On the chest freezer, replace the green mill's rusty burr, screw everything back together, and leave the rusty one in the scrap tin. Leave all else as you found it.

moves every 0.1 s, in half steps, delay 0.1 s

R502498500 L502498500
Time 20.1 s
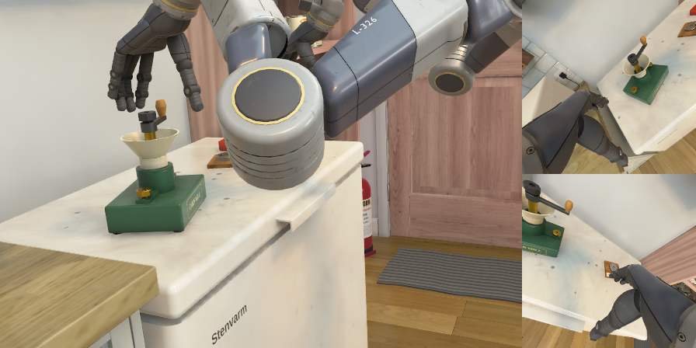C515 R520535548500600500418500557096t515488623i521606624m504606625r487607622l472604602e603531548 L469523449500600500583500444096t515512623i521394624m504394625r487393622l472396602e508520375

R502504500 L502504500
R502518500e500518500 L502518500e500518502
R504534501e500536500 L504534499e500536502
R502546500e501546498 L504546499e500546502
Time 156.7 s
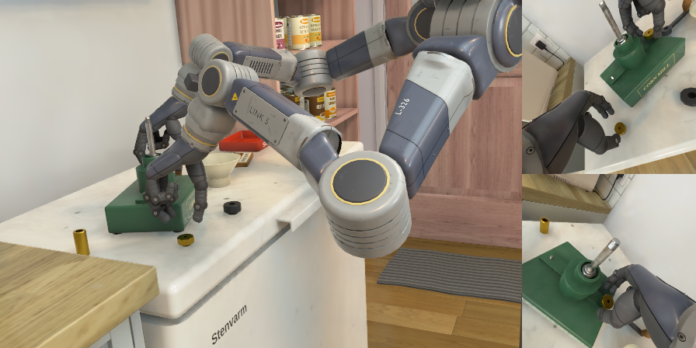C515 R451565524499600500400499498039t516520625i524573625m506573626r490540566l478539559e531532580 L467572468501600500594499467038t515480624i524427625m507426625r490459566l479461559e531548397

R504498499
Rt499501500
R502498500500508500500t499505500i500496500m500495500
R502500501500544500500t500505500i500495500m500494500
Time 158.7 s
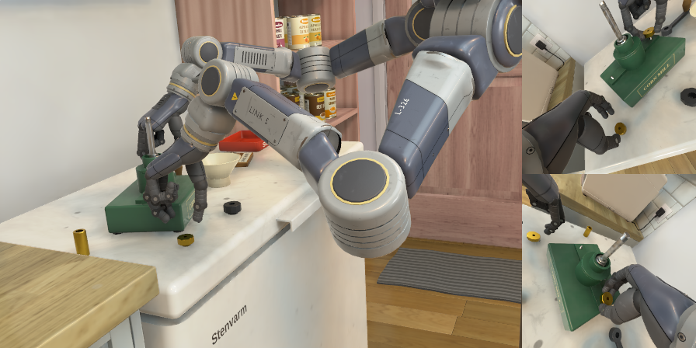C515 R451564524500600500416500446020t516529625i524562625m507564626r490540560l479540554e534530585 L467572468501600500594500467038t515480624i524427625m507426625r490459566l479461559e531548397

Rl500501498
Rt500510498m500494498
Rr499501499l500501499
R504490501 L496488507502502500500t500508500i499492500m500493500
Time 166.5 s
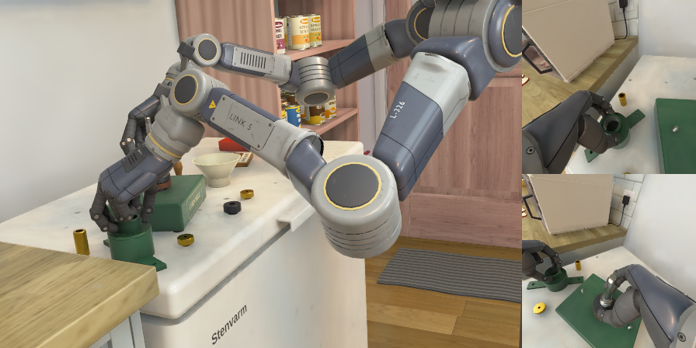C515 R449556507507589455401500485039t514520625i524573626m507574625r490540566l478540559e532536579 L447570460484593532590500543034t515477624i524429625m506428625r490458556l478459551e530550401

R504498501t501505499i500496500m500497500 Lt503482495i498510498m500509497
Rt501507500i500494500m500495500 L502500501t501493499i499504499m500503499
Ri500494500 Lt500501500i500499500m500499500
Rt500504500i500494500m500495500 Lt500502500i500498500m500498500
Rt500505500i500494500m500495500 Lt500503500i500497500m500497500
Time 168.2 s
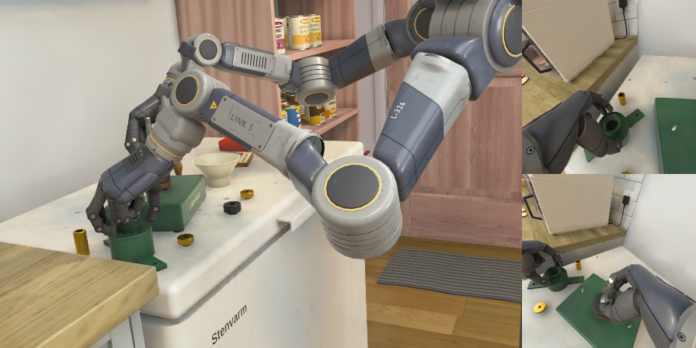C515 R450556507507589455401500485017t515531624i524562625m506563625r490540561l479540555e532536579 L447570461484593533590500543056t515488624i524419625m506417625r490459565l478461559e530550401

R502482501 L502464501
R502464501t500511497r500501498l500501498 L501452506m500501500
R502442501 L501454514500502500500
R502422501e484456500 L500464525500512500500
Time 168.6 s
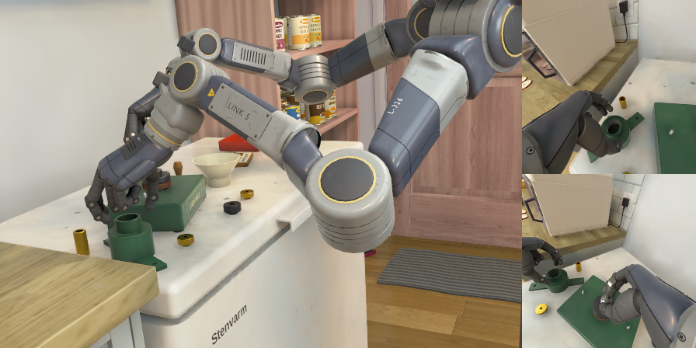C515 R450553507507589455401500485017t515531624i524562625m506563625r490540558l478541553e531534579 L447564461484593533590500543055t515488624i524419625m506419626r490459566l478461559e528548401

R502412501r499501499l500501498e482446500 L499478529500522500500m500499500e485480500
R502410501e483446496 L499488535500530500500
R502412501e483450490 L498490542500534500500
R501436506498502500500i499494499r500501499e490466494 L498490550502536501500
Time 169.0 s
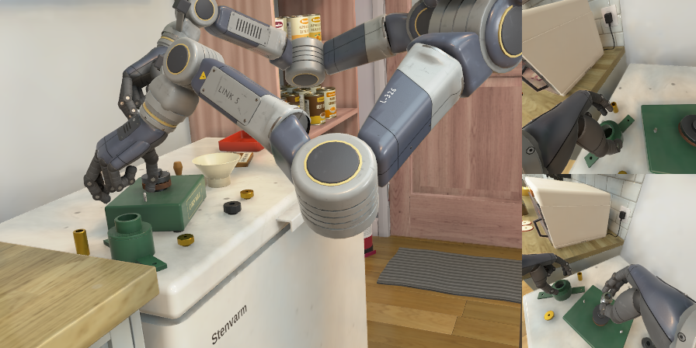C515 R449535507507589455401500485017t515531624i524562625m506563625r490541557l478542551e528524579 L446559467489593534596500529055t515489624i524419625m506418625r490459566l478461559e524543402

R496474517498508500500e499484504 L496490550502536501500
R488514536500516500500 L496490550500534500500
R481548556500524500500 L496490550500534500500
R476568568500530500500 L499490552502536500500
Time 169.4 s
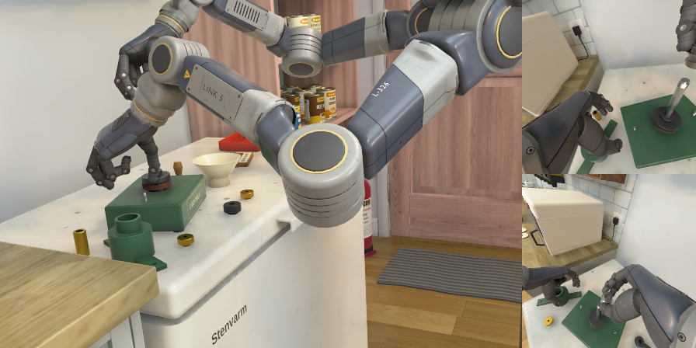C515 R448527510505589455401500489017t515531624i524562626m506563625r490542556l478542551e527520580 L446557477498593537600500505055t515489624i524419625m506418625r490459566l478461559e520541405

R473574573500534502500 L499488552502536501500
R473574573500534502500 L497490546502534501500
R473576573500534500500e522534515 L499494535500532500500
R471576573500536500500e519528512 L502500532500524500500
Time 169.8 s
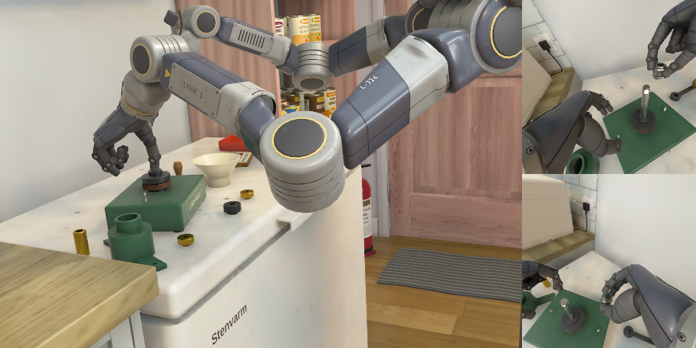C515 R441544527493589455401500516017t515531624i524562626m506563625r490542556l478542551e533529585 L445555489509593536597500475055t515489624i524419625m506418625r490459566l478461559e516538410

R471574575500536500500 L507508537500512500500
R473574573500534500500 L508510533
R473574573500534502500 L506506517
R476570562502530501500 Le500498500
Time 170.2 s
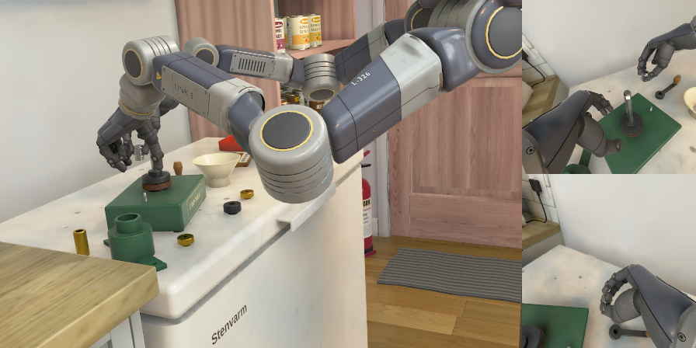C515 R434561543482589458409500541017t515531624i524562626m506563625r490542556l478542551e537536587 L446556497514593535593500464055t515489624i524419625m506418625r490459566l478461559e513537415

R484562543502522500500
R491550523500514500500
R498542509
R502526501e501506496
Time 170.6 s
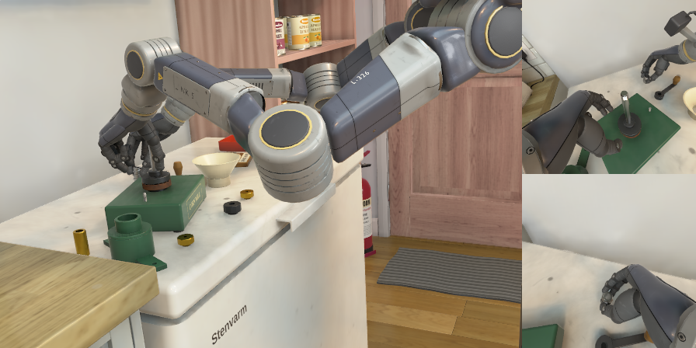C515 R429576554475589462417500556017t515531624i524562626m506563625r490542556l478542551e539541585 L446557497514593535593500464055t515489624i524419625m506418625r490459566l478461559e513537415

R504510499e498498500
hold
hold
hold
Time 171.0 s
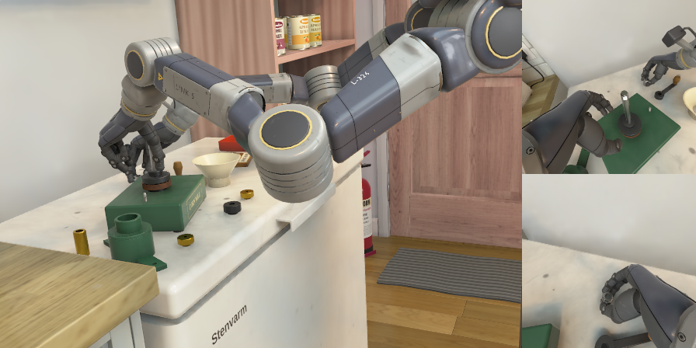C515 R429579554474589462418500557017t515531624i524562626m506563625r490542556l478542551e539542585 L446557497514593535593500464055t515489624i524419625m506418625r490459566l478461559e513537415

hold
Li499499500
Lt500502501i499496501m500505498
Lt500510501i496488501m499518489
Lt500518500i494481500m499532472
Lt500520498i494481498m500532461
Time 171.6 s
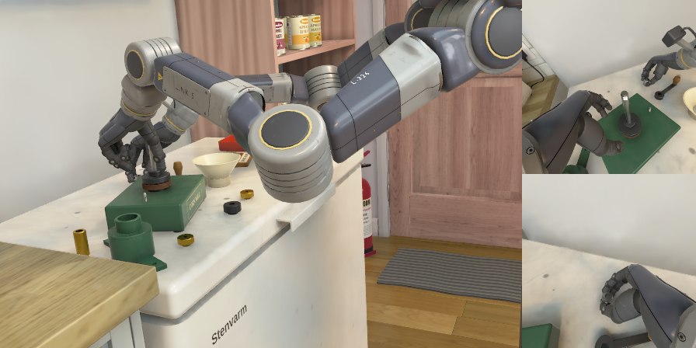C515 R429579554474589462418500557017t515531624i524562626m506563625r490542556l478542551e539542585 L446557497514593535593500464060t515495625i522410627m505431618r490459566l478461559e513537415

Li495489497m502519463
hold
hold
Lm500500497
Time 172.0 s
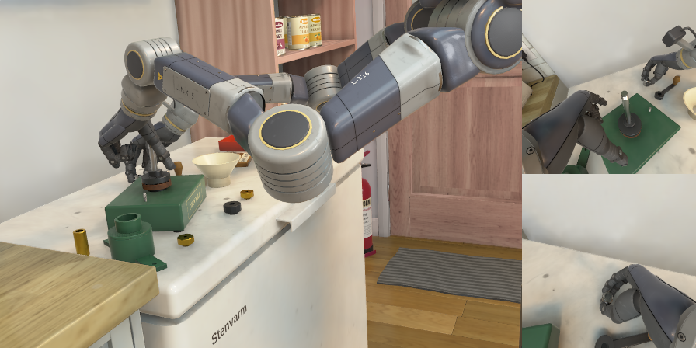C515 R429579554474589462418500557017t515531624i524562626m506563625r490542556l478542551e539542585 L446557497514593535593500464071t515511623i516395624m506457577r490459566l478461559e513537415

Lt500501500
hold
Lm500500499
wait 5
R502500500t500509498m500497499r500501500 L507510513t500496501i499506501
Rt500504499i500497499m500499499 L513520526t500493502i499510502
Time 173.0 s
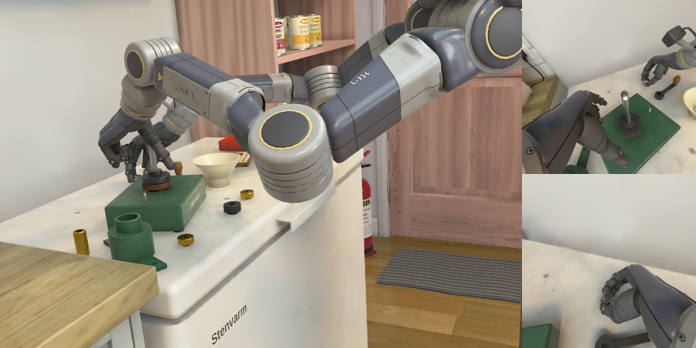C515 R429579554474589462418500557017t515531624i524562626m506563625r490542556l478542551e539542585 L446557497513593535593500464072t515512623i515395624m506457574r490459566l478461559e513537415

Rt500499500i500501500m500501500r500499500 L514522530t500493501
Rt500498500i500502500m500502500r500499500 L513522528t500494501
Rt500497500i500503500m500503500 L513522526t500497500
R502496500t500496500i500504500m500504500 L512518522
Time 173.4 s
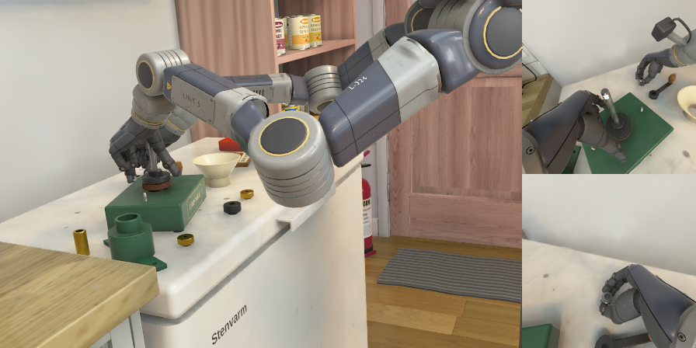C515 R429579554474589462418500557021t514529625i524564626m506565625r490541556l478542551e539542585 L448562504514593535593500464059t515505625i515404626m506457574r490459566l478461559e513539417

R502478500t500492500i500510500m500509500r500500503l500499503 L507510513
R504456499m500506501r500499503 Lt500499499
R504448499r500499507l501498506 Lt500498500i501504500
R502454500l500499503 Lt500499500i501500500
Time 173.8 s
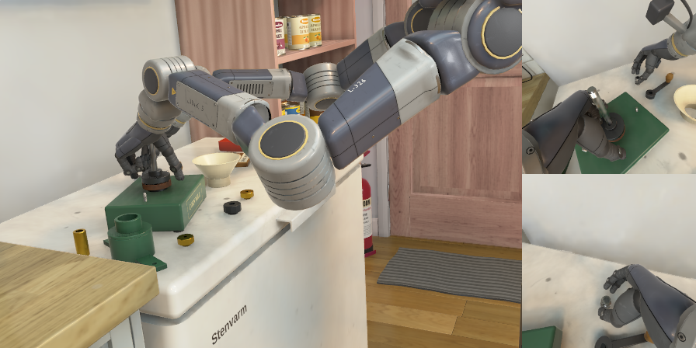C515 R429575554474589462418500557035t514522625i524572626m506573625r490541559l478541553e539541585 L449564506514593535593500464058t515503625i515404626m506457574r490459566l478461559e513541419

R502472500t501499500 Lt500496500i500503500
Rr500500502l500500502 Lt500500499i500498500
R502498500r500500502 Lt500501500
Rr500500502 Lt500502500
Rl500500502 Lt500494500i500503499
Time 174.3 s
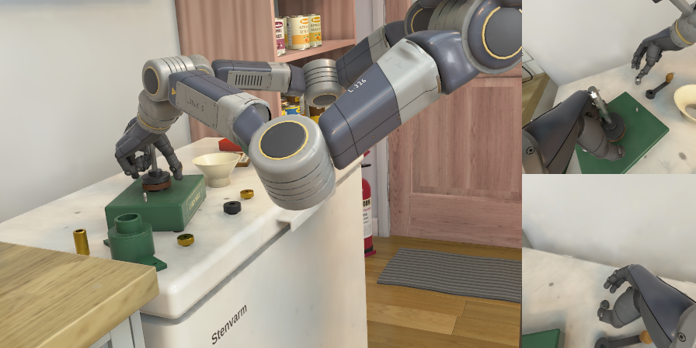C515 R429569554474589462418500557038t515520625i524574626m506573626r490540564l478540557e538538586 L449564506514593535593500464054t515500624i515406626m506457574r490459566l478461559e513541419

Lt500495500i500504500
Rl501500501 Lt500495500i500504500
Rl501499501 Lt500495500i500506500
L502500500i500504500
